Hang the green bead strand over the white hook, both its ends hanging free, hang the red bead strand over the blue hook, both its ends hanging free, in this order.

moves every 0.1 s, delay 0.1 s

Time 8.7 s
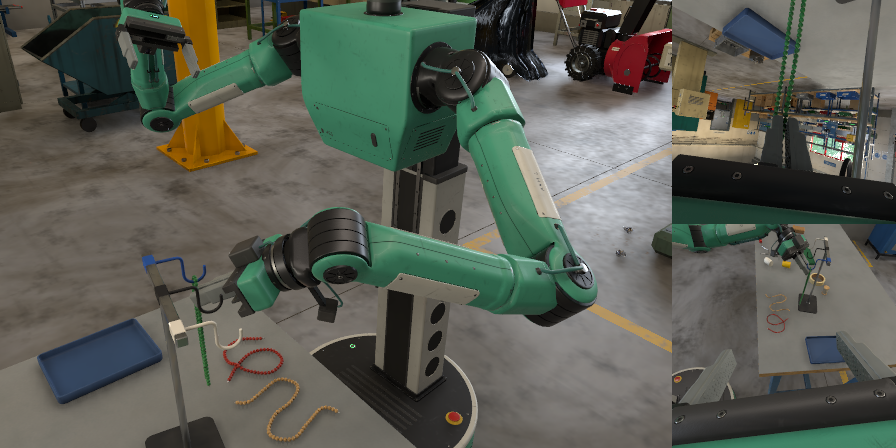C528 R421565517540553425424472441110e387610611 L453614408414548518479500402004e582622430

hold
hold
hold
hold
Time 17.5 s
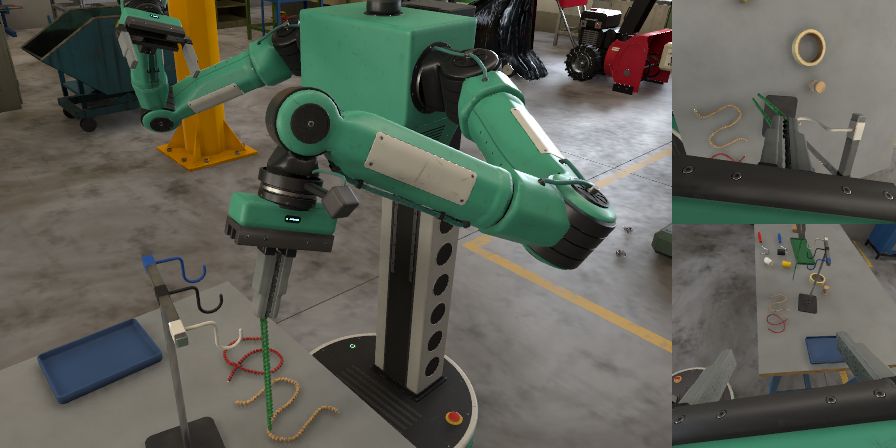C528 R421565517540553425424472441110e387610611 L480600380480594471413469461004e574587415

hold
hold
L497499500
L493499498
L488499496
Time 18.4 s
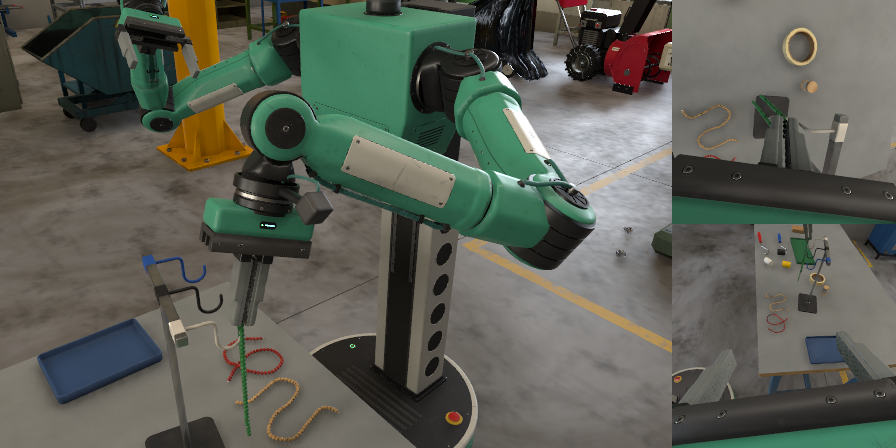C528 R421565517540553425424473441110e387610611 L473601377480594471413469461004e568587414

L504502489
L505506491
L504510493
L501513497
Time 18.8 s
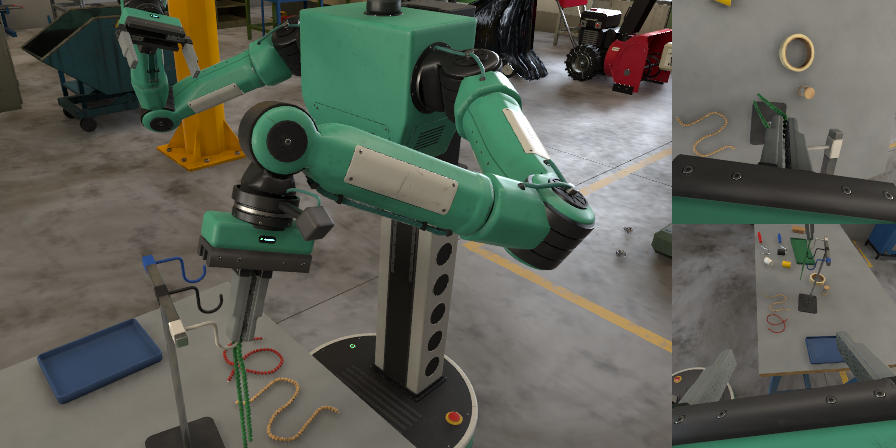C528 R421565517540553425424472441110e387610611 L474603372480593471413469461004e567587414

L499514500
L499513501
L500509501
L501504501
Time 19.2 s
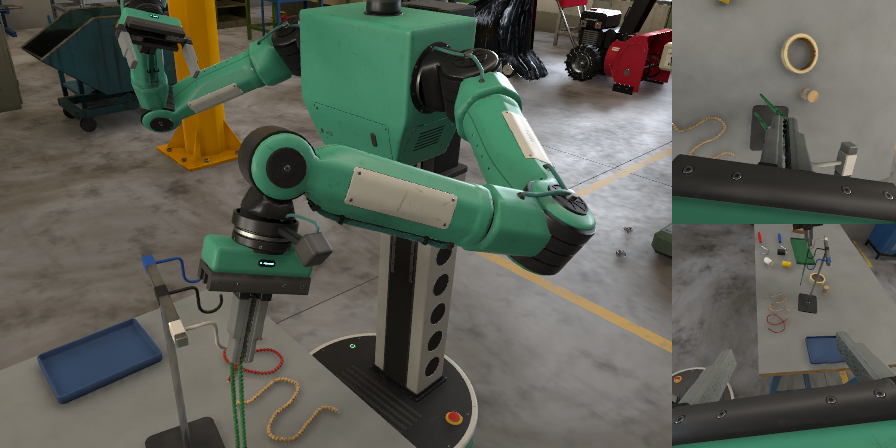C528 R421565517540553425424473441110e387610611 L473609371480593470413469461004e568589415

hold
hold
hold
hold
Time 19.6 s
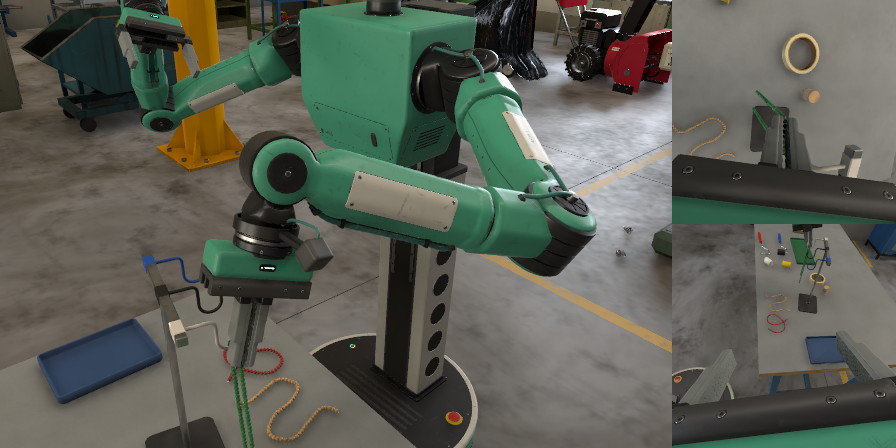C528 R421565517540553425424472441110e387610611 L474610371480593470413469461004e569589415

hold
hold
hold
hold
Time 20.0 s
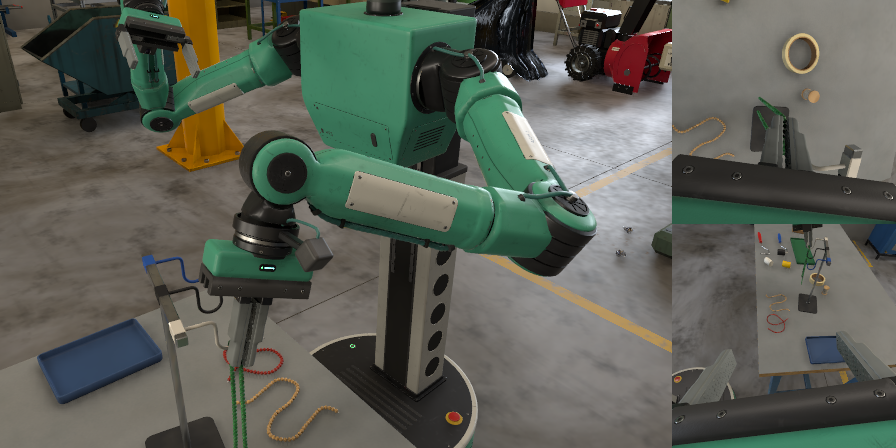C528 R421565517540553425424472441110e387610611 L474610371480593470413469461004e569589415

hold
hold
hold
hold
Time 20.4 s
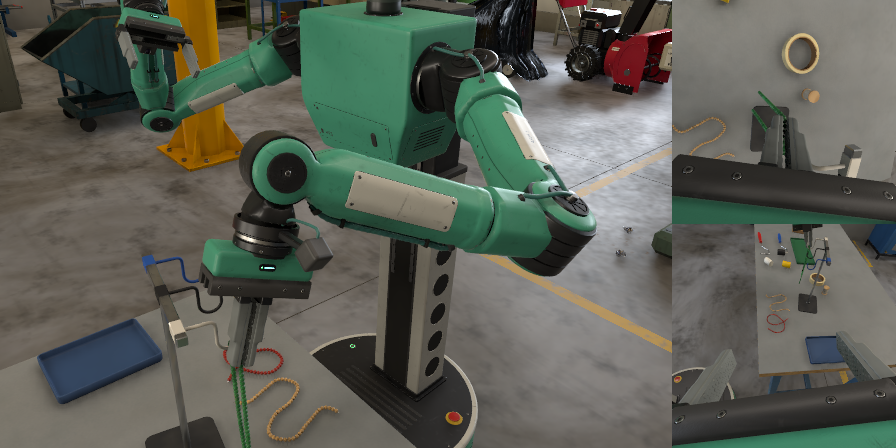C528 R421565517540553425424472441110e387610611 L474610371480593470413469461004e569589415

hold
hold
hold
hold
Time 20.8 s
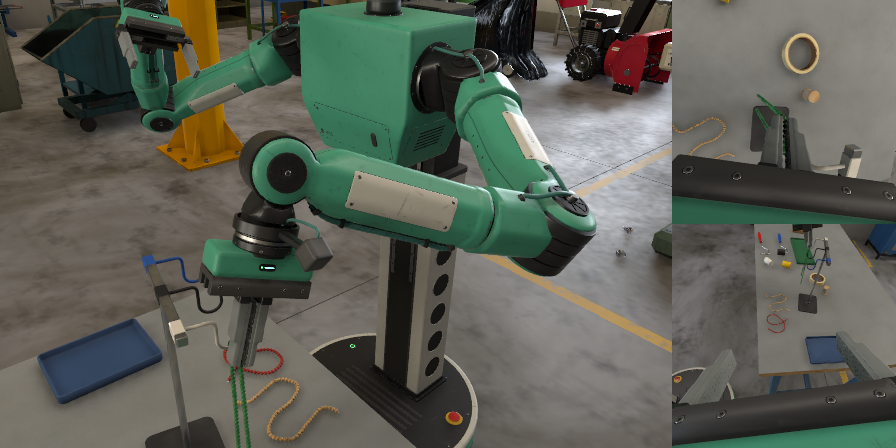C528 R421565517540553425424472441110e387610611 L474610371480593470413469461004e569589415

hold
hold
hold
hold
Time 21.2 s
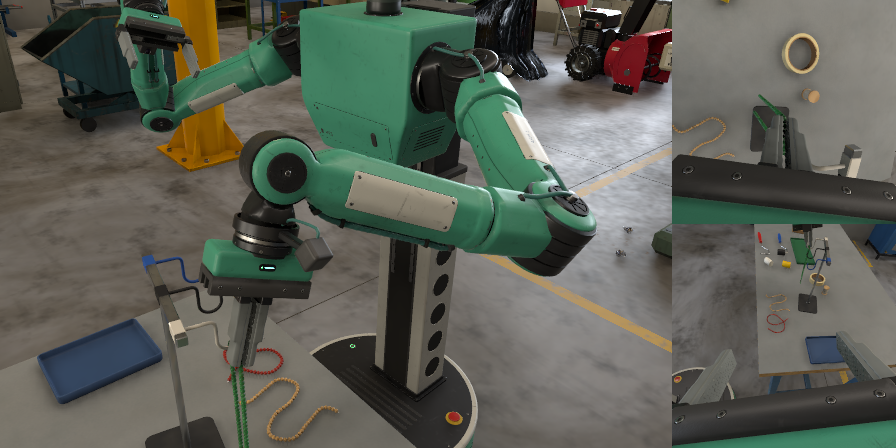C528 R421565517540553425424472441110e387610611 L474610371480593470413469461004e569589415

hold
hold
hold
hold
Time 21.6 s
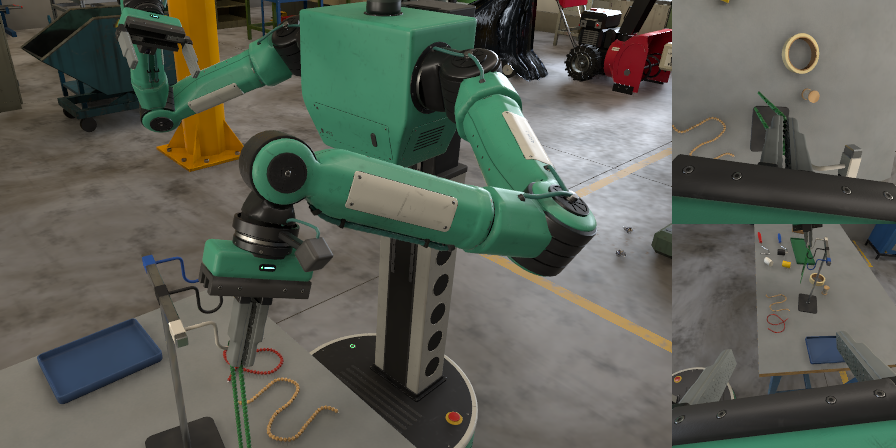C528 R421565517540553425424472441110e387610611 L474610371480593470413469461004e569589415

hold
hold
hold
hold
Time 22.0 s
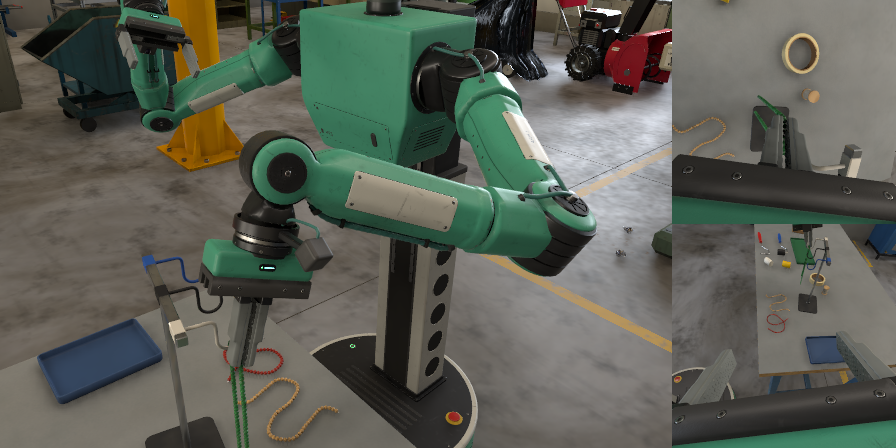C528 R421565517540553425424472441110e387610611 L474610371480593470413469461004e569589415

hold
hold
hold
hold
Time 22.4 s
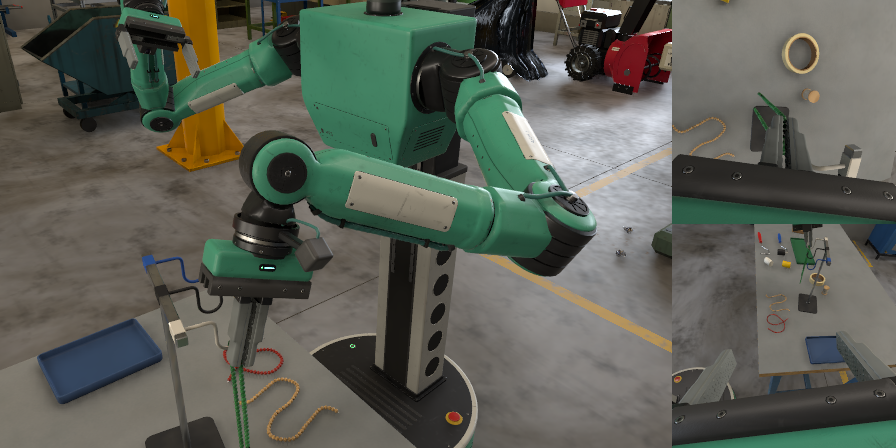C528 R421565517540553425424472441110e387610611 L474610371480593470413469461004e569589415

hold
hold
hold
hold
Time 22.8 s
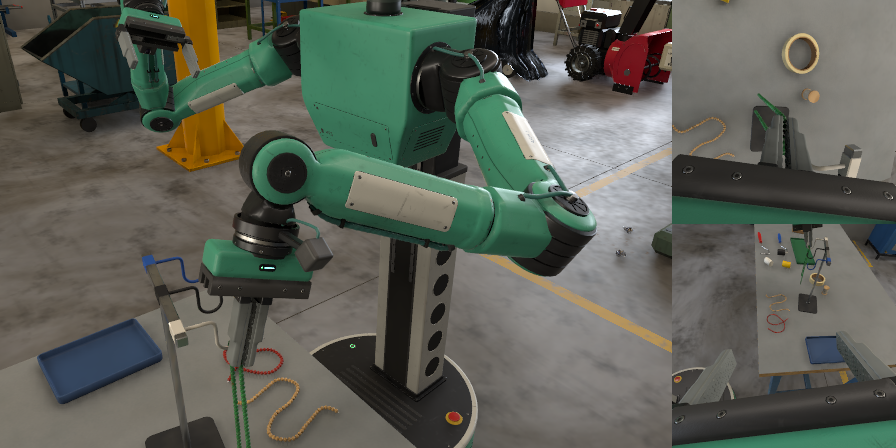C528 R421565517540553425424472441110e387610611 L474610371480593470413469461004e569589415

hold
hold
hold
hold
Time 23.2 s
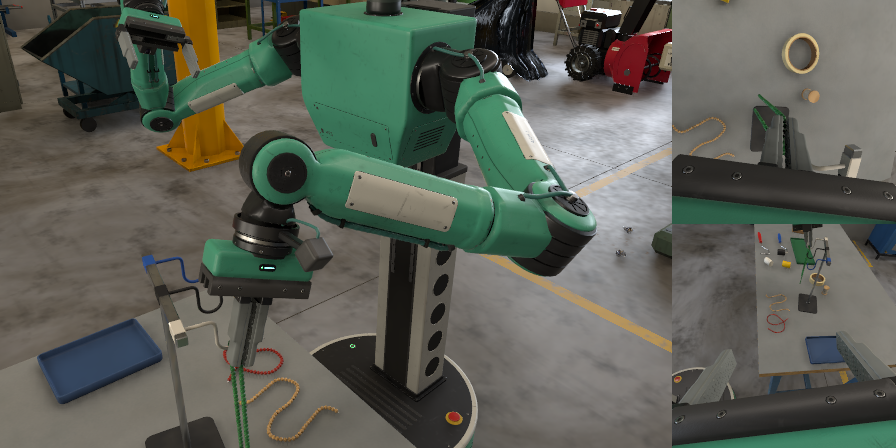C528 R421565517540553425424472441110e387610611 L474610371480593470413469461004e569589415

hold
hold
hold
hold
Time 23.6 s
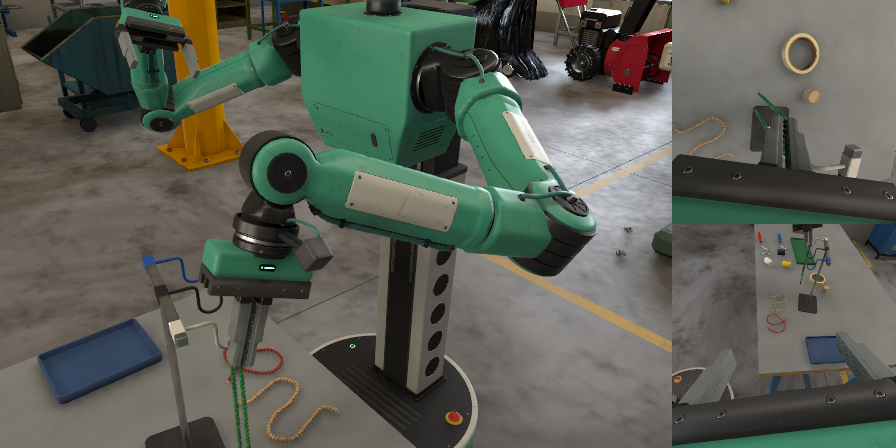C528 R421565517540553425424472441110e387610611 L474610371480593470413469461004e569589415

hold
hold
hold
hold
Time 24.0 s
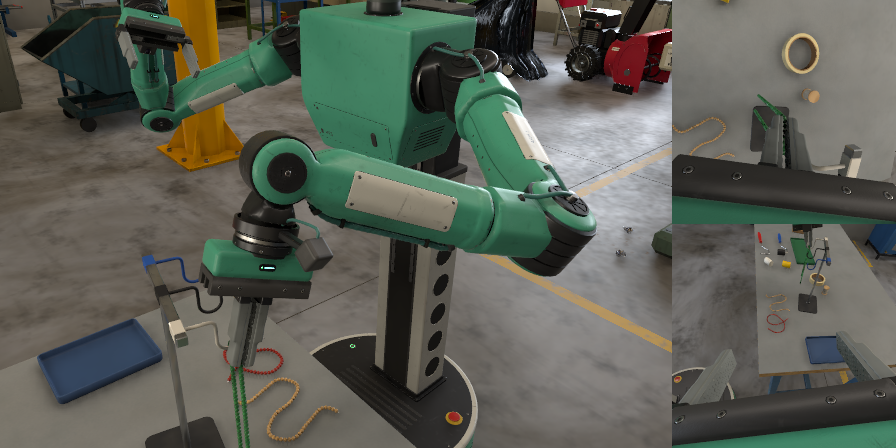C528 R421565517540553425424472441110e387610611 L474610371480593470413469461004e569589415

hold
hold
hold
hold
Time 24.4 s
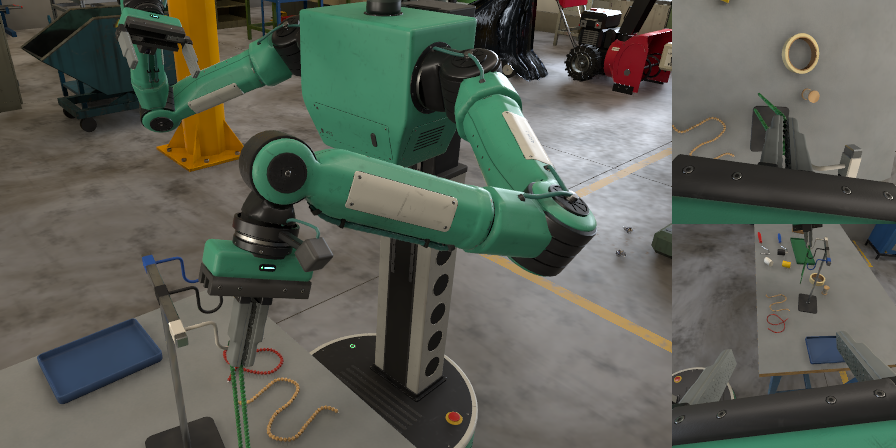C528 R421565517540553425424472441110e387610611 L474610371480593470413469461004e569589415

hold
hold
hold
hold
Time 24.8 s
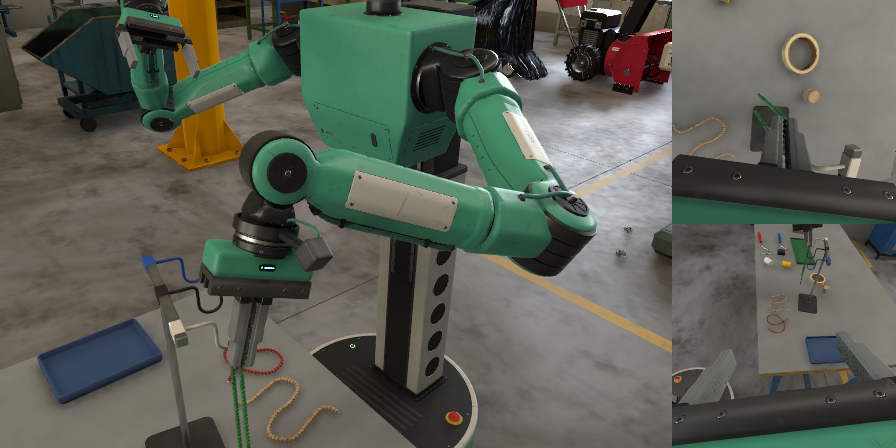C528 R421565517540553425424472441110e387610611 L474610371480593470413469461004e569589415

hold
hold
hold
hold
hold
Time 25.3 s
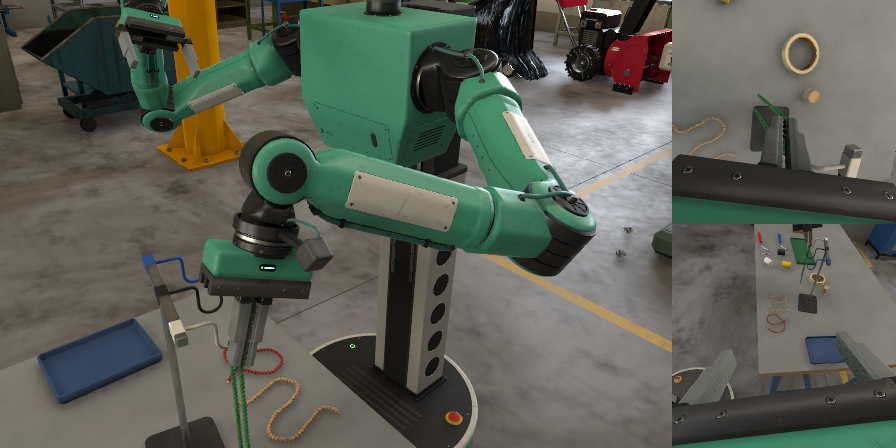C528 R421565517540553425424472441110e387610611 L474610371480593470413469461004e569589415

hold
hold
hold
L500499501500500500512
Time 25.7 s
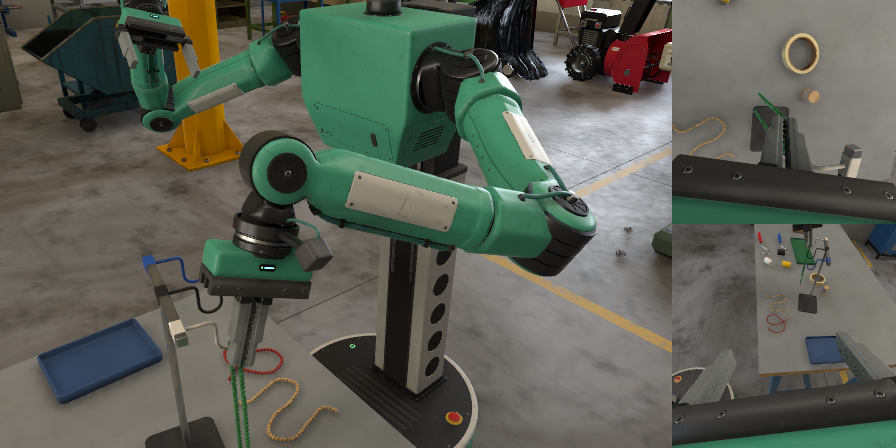C528 R421565517540553425424472441110e387610611 L474610371480593470413469461004e569589415

hold
hold
hold
hold
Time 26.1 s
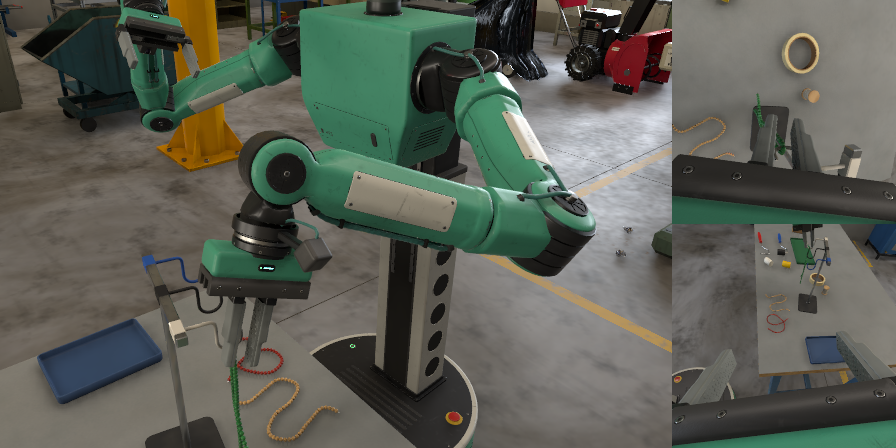C528 R421565517540553425424472441110e387610611 L473610371480593471413469461016e568589415

hold
hold
hold
L504495501
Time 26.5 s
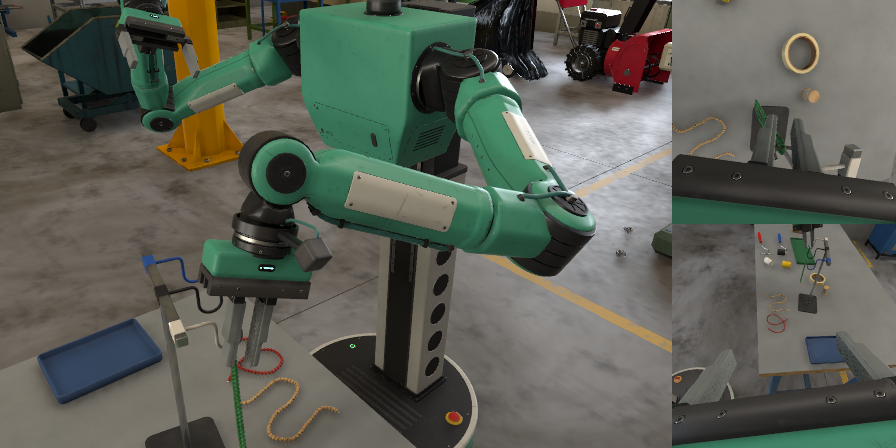C528 R421565517540553425424472441110e387610611 L473610371480593471413469461016e568589415

L507491501
L514487504499503499500
L521486508499507498500e515498501
L527488514498511497500
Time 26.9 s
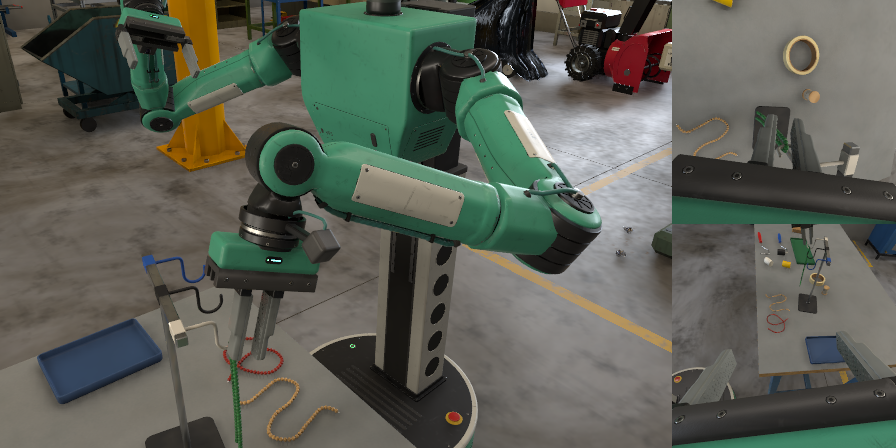C528 R421565517540553425424473441110e387610611 L476607372480593470412470463016e571588415

L527494521498514496500
L518508529498515495500
L505521535498515495500
L497530538498515495500
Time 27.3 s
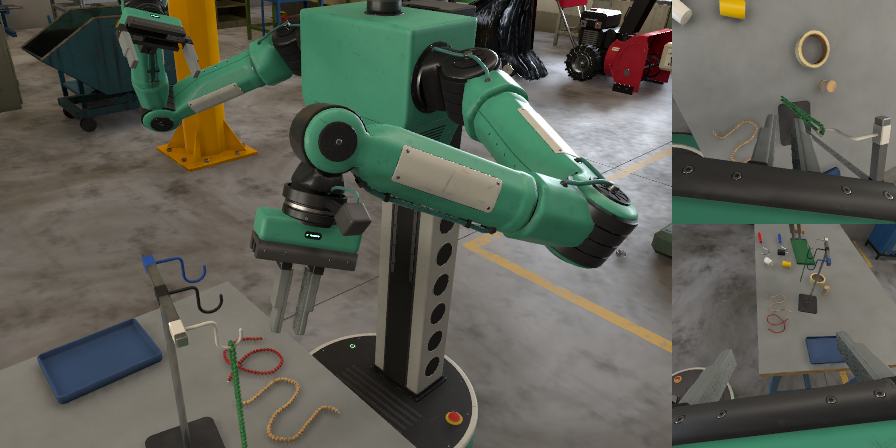C528 R421565517540553425424472441110e387610611 L486605380479594471405473481016e583587417

L494532539498515496500
L494532540498515496500
L495533541498515495503
L495533541499515495500
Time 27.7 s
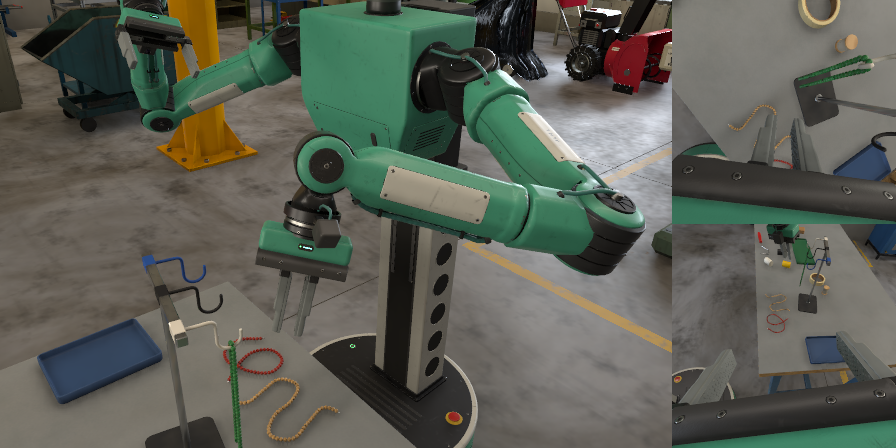C528 R421565517540553425424473441110e387610611 L484619397479594472402480504016e586592418

L494533540499515496500
L494533539498515496500
L494533540498515496500
L494532540498515496500
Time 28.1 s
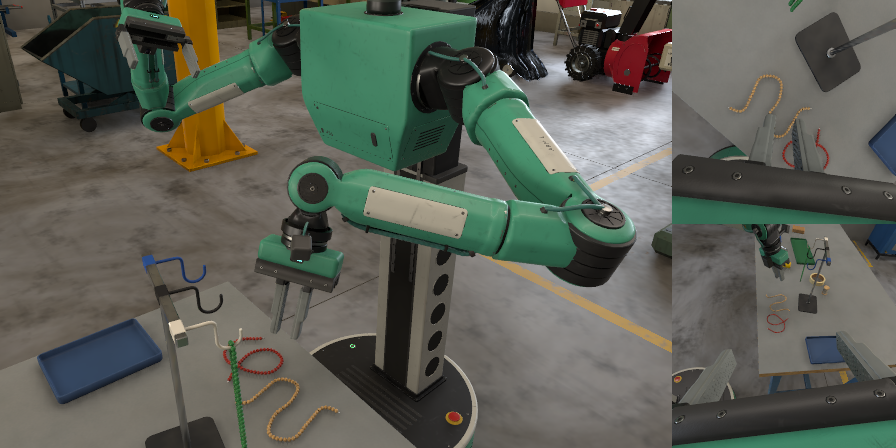C528 R421565517540553425424472441110e387610611 L481634414480595474405487527019e585597419

L495533539498516496500
L495534536498516496500
L495535529498515495500
L495533516498513496500
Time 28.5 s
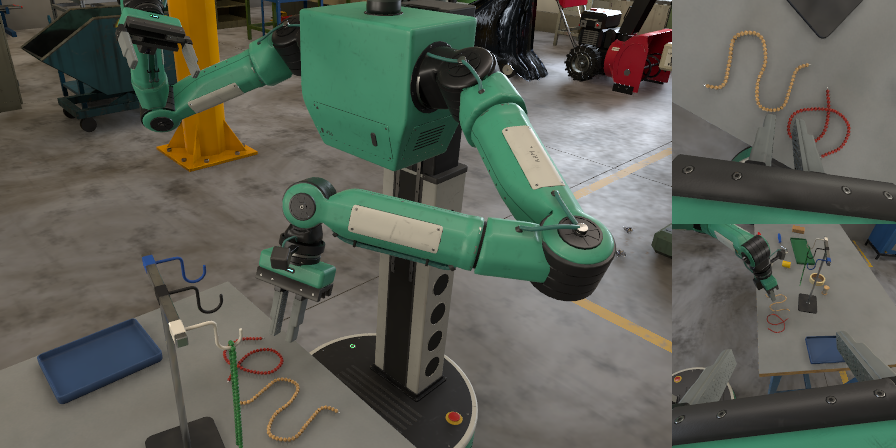C528 R421565517540553425424472441110e387610611 L479649430480595476413494549019e580604421

L496529504498511497500
L497520499499508498500
L499512498500505499500
L500505499
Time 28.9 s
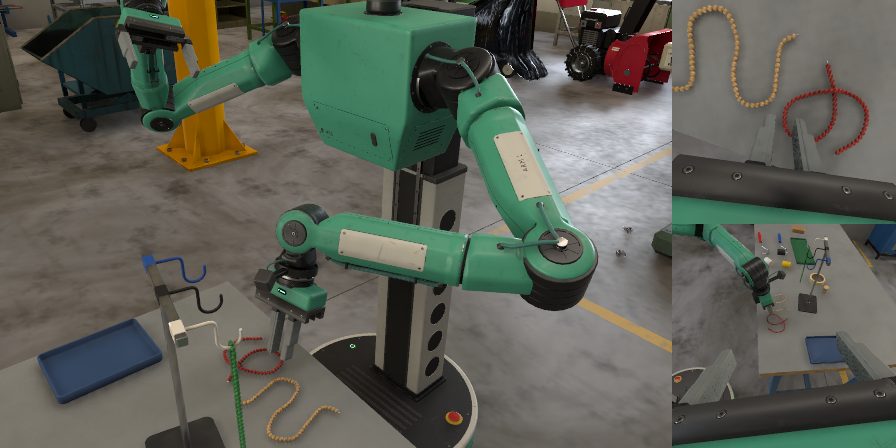C528 R421565517540553425424473441110e387610611 L476662434481595477422500563019e577609422

hold
hold
hold
hold
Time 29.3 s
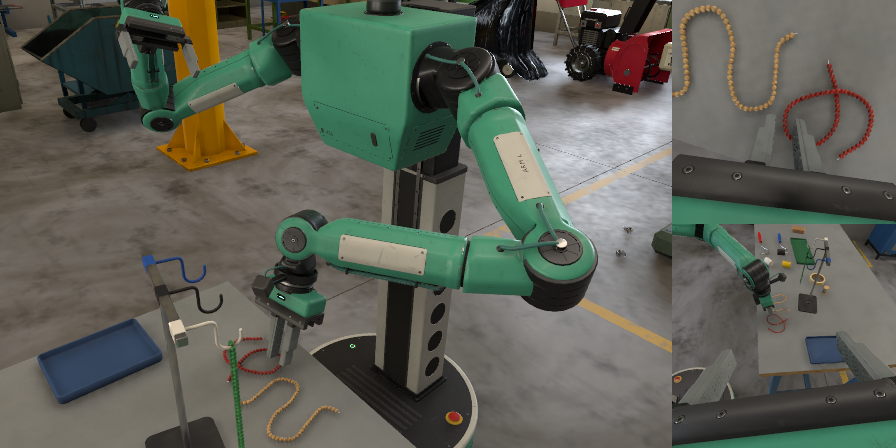C528 R421565517540553425424472441110e387610611 L476663434481596478424500565019e577609422

hold
L501500501
L500502501499500500500
L500503500
L499504500
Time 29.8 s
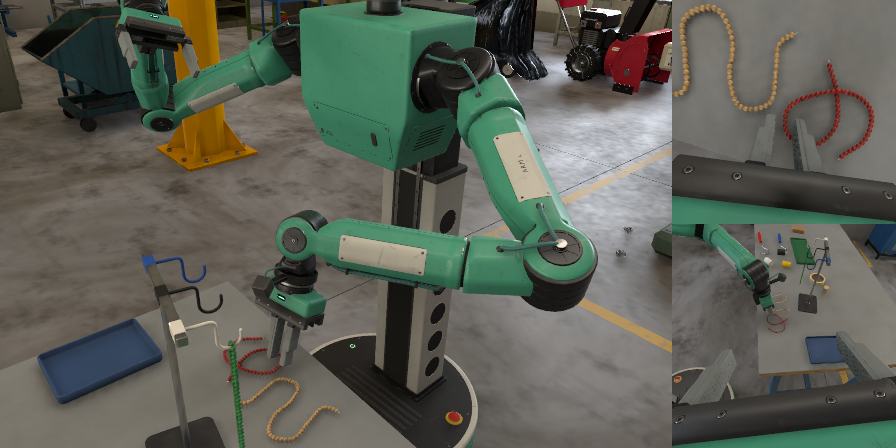C528 R421565517540553425424472441110e387610611 L476664434481595477424500565019e577609422

L499504500
L500503501
L501503501
L501504501
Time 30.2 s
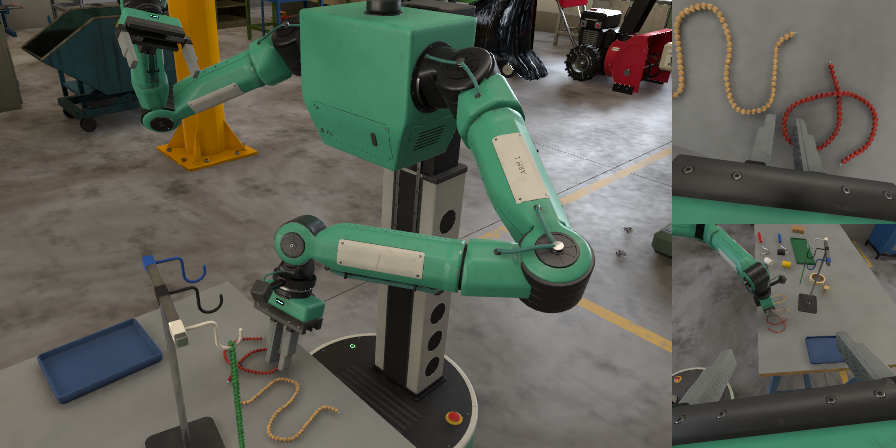C528 R421565517540553425424473441110e387610611 L476666433481595477424500565019e577610423

L500504500
L500503500
L501503500
L501499501
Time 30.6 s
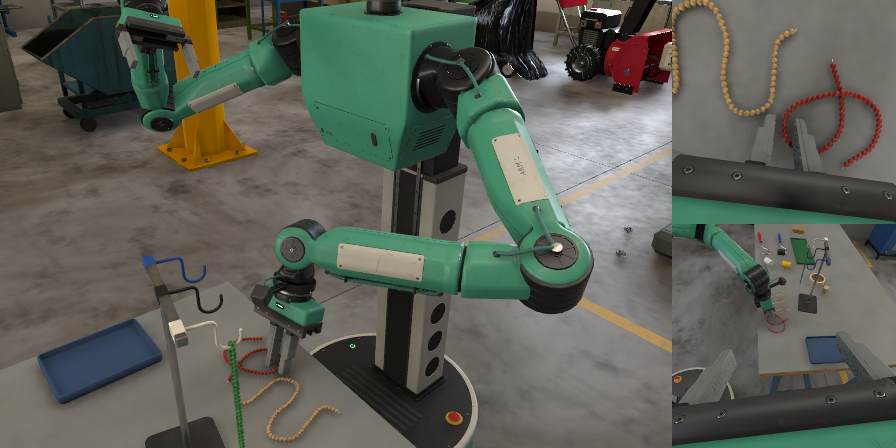C528 R421565517540553425424472441110e387610611 L476668433481595477424500565019e577611423

hold
hold
hold
hold
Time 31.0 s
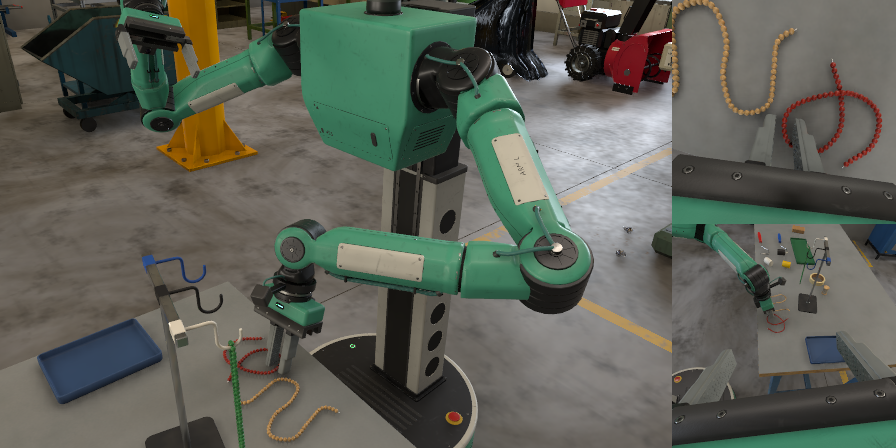C528 R421565517540553425424473441110e387610611 L476668434481595477424500565019e577611423

hold
L501499500500500500481
hold
hold
hold
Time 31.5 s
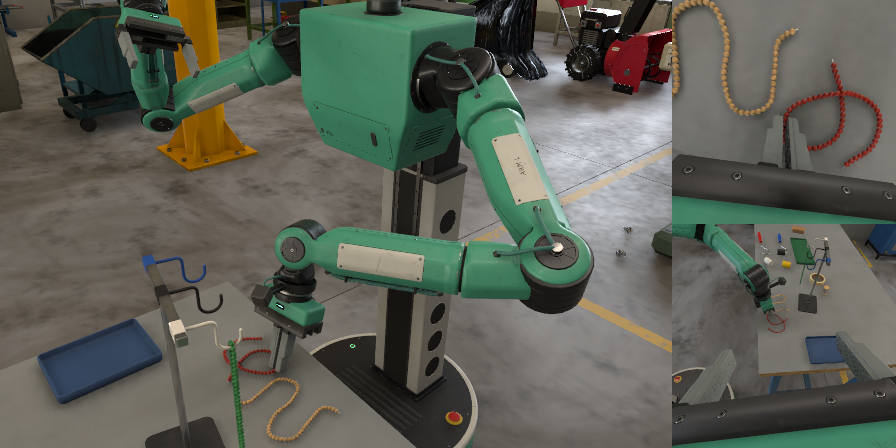C528 R421565517540553425424472441110e387610611 L476668433481595477424500565004e577611423

hold
hold
L501500501
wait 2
L501497501500499500500
L501494501501496501500
L500488500502493502500
L500483500502490503500
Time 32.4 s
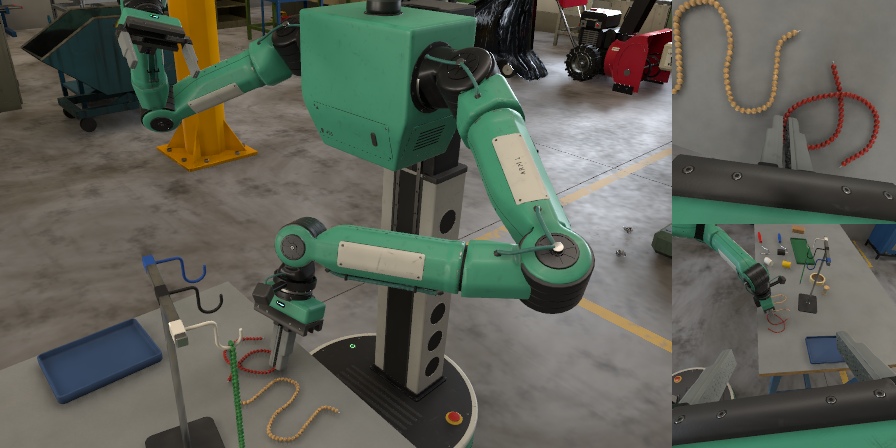C528 R421565517540553425424473441110e387610611 L476666433481595477421499561004e577610423

L500479501503488504500
L500475500503487504500
L499470498503487504500
L498465497503487504500
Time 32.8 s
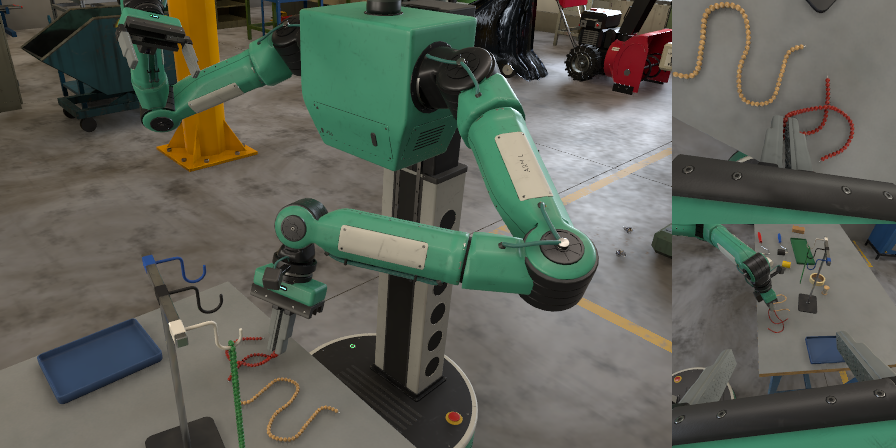C528 R421565517540553425424472441110e387610611 L476656433480595477411492546004e577609422

L498460497503486504500
L497456496503485504500
L497455496504485504500
L497453496504484505500
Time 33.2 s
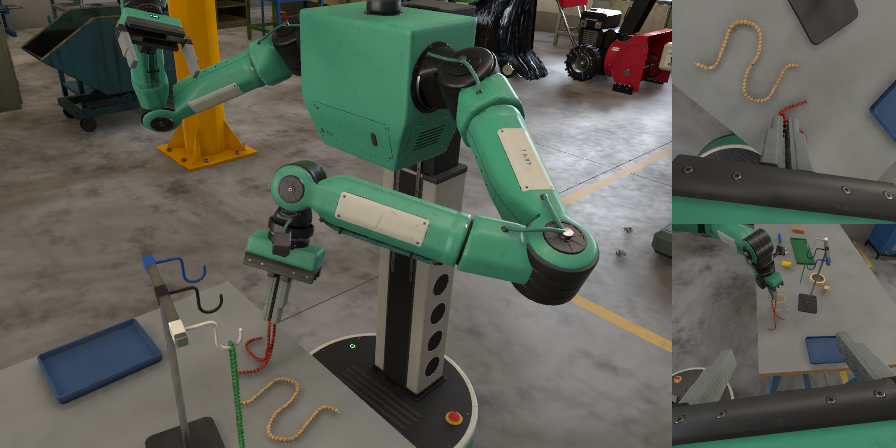C528 R421565517540553425424472441110e387610611 L474639431479595477404484525004e575605420

L496453495504483505500
L496456493503484504500
L494461490503485504500
L492466488504484505500e488481494
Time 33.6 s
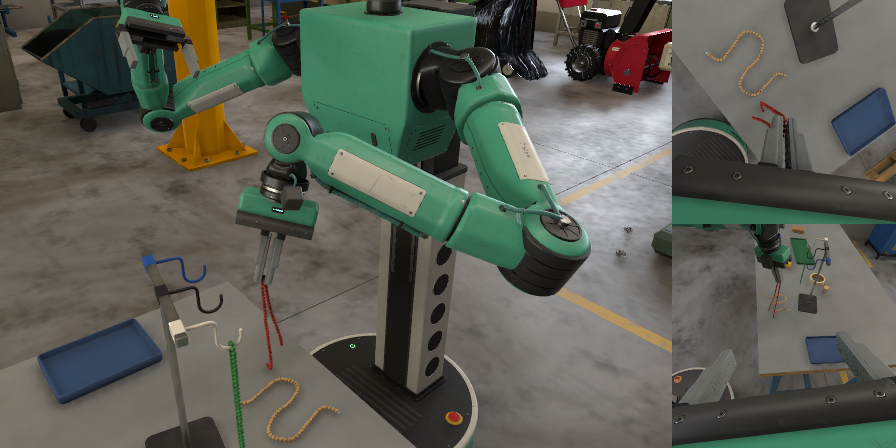C528 R421565517540553425424472441110e387610611 L472619428478595477403477500004e570599418

L489470484504484505500e489480494
L488474481503484505500e489480495
L487478481503486504500e488482496
L488481482503487504500e489486497
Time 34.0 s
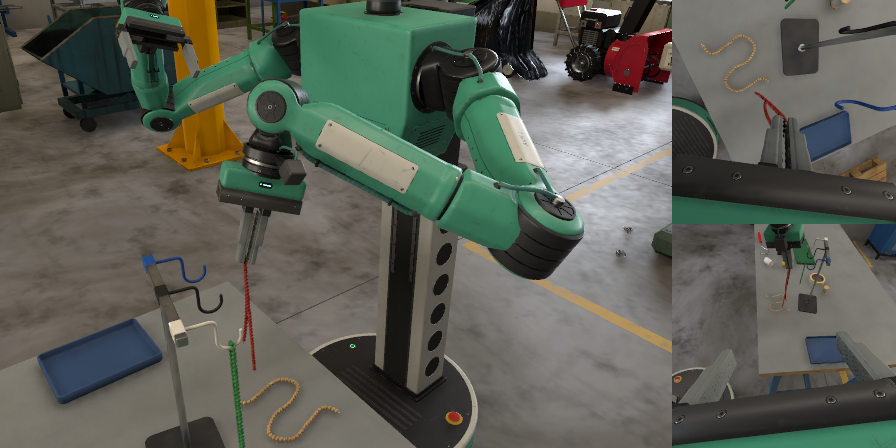C528 R421565517540553425424472441110e387610611 L467607421476594477408471475004e565591415

L490484485502489504500e488493499
L493488488501492503500
L496492492501495502500
L498494496501497501500
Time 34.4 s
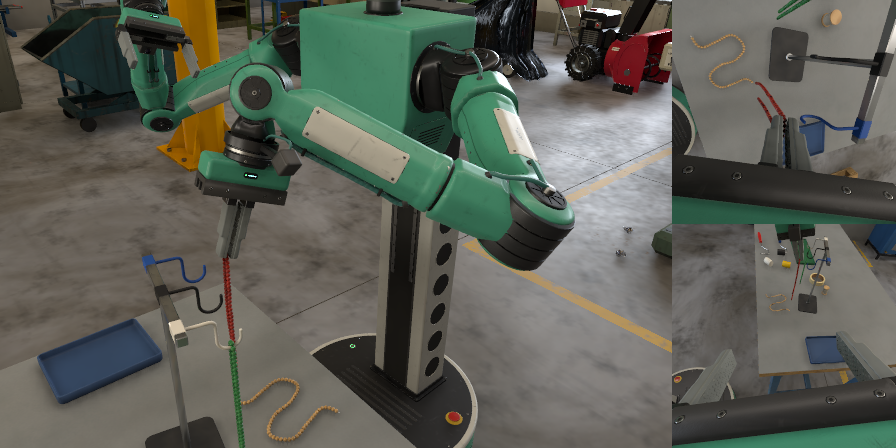C528 R421565517540553425424473441110e387610611 L463601414476594477414468461004e561587414

hold
hold
hold
hold
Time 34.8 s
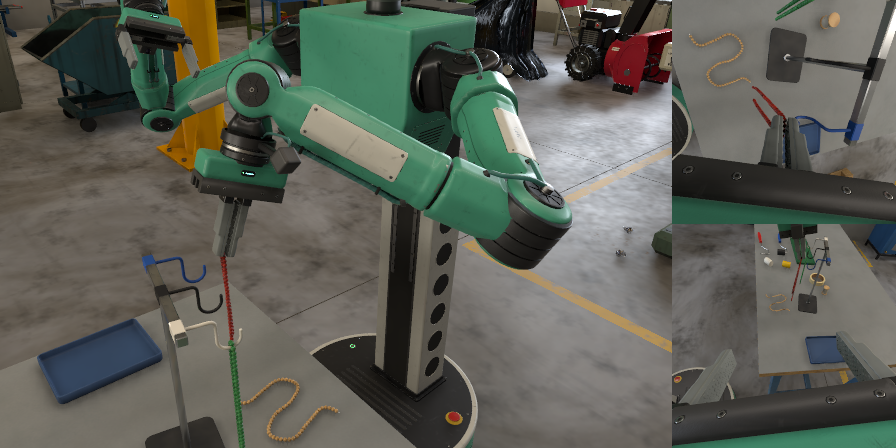C528 R421565517540553425424472441110e387610611 L462600413476594477414468459004e560587414

hold
hold
hold
hold
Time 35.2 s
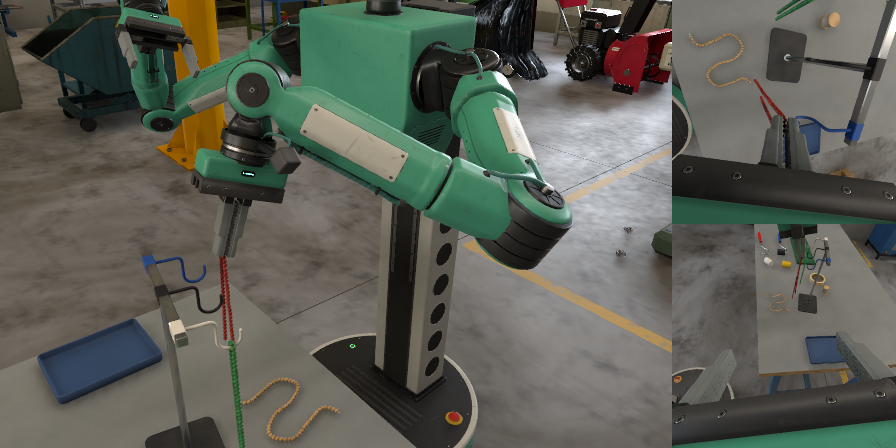C528 R421565517540553425424472441110e387610611 L462600413476594477414468459004e560587414

hold
hold
hold
hold
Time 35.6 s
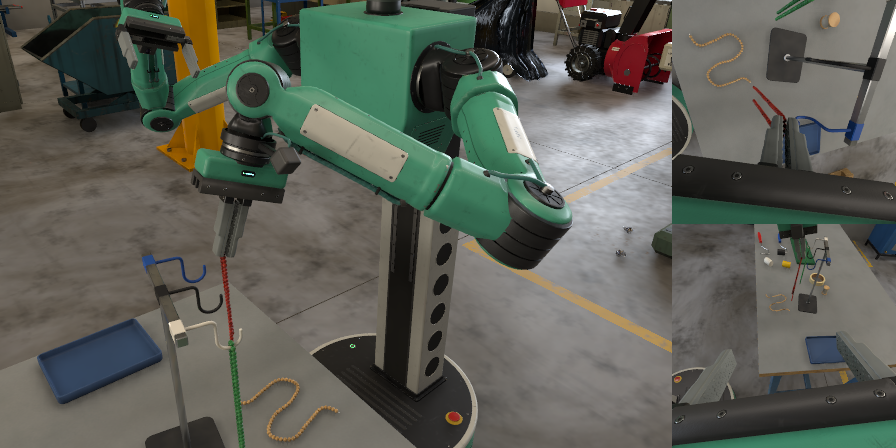C528 R421565517540553425424472441110e387610611 L462600413476594477414468459004e560587414

hold
hold
hold
hold
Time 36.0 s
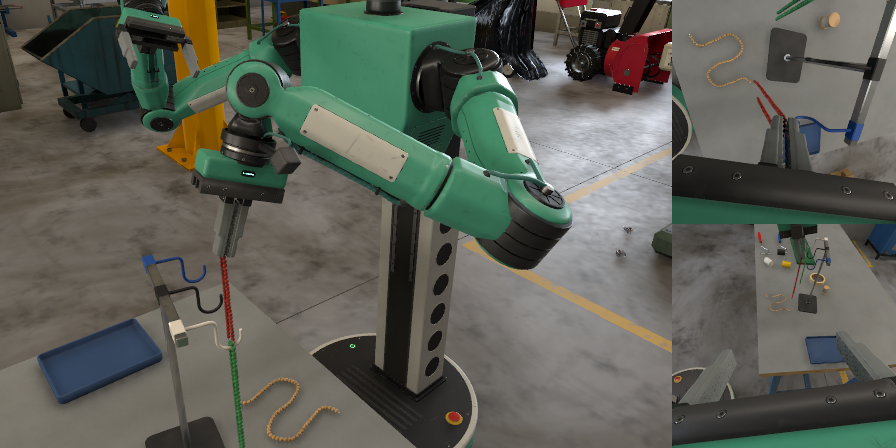C528 R421565517540553425424472441110e387610611 L462600413476594477414468459004e560587414

hold
hold
hold
hold
